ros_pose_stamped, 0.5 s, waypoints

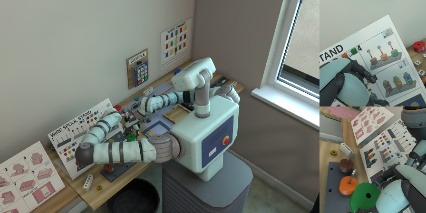R 383 139 144, -24 20 -95, 65 76 0, 30, tips 13 9 104, 13 66 105, 5 38 53. L 509 182 176, 5 -30 -95, -99 -17 0, 24, tips 12 -14 105, 13 -65 106, 5 -36 62. Base. Camera -566 881 1441, 52 -53 -67, -71 -70 0
right_pose: {position: {x: 0.3835, y: 0.1390, z: 0.1443}, orientation: {x: -0.339, y: -0.928, z: -0.053, w: 0.146}}
right_gripper: {position: 0.0305}
right_thumb: {thumb_x: 0.0126, thumb_y: 0.0089, thumb_z: 0.1044}
right_index: {index_x: 0.0133, index_y: 0.0660, index_z: 0.1051}
right_middle: {middle_x: 0.0051, middle_y: 0.0379, middle_z: 0.0531}
left_pose: {position: {x: 0.5087, y: 0.1819, z: 0.1763}, orientation: {x: 0.756, y: -0.636, z: 0.120, w: 0.099}}
left_gripper: {position: 0.0242}
left_thumb: {thumb_x: 0.0124, thumb_y: -0.0137, thumb_z: 0.1049}
left_index: {index_x: 0.0126, index_y: -0.0648, index_z: 0.1056}
left_middle: {middle_x: 0.0051, middle_y: -0.0363, middle_z: 0.0623}
base: {forward: 0.0000, left: 0.0000, turn_left: 0.000}

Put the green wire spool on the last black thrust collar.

right_pose: {position: {x: 0.3838, y: 0.1392, z: 0.1082}, orientation: {x: -0.339, y: -0.928, z: -0.053, w: 0.146}}
right_gripper: {position: 0.0154}
right_thumb: {thumb_x: 0.0135, thumb_y: 0.0202, thumb_z: 0.1035}
right_index: {index_x: 0.0142, index_y: 0.0547, index_z: 0.1033}
right_middle: {middle_x: 0.0051, middle_y: 0.0380, middle_z: 0.0531}
left_pose: {position: {x: 0.5087, y: 0.1817, z: 0.1763}, orientation: {x: 0.756, y: -0.636, z: 0.120, w: 0.099}}
left_gripper: {position: 0.0241}
left_thumb: {thumb_x: 0.0123, thumb_y: -0.0139, thumb_z: 0.1049}
left_middle: {middle_x: 0.0052, middle_y: -0.0364, middle_z: 0.0619}
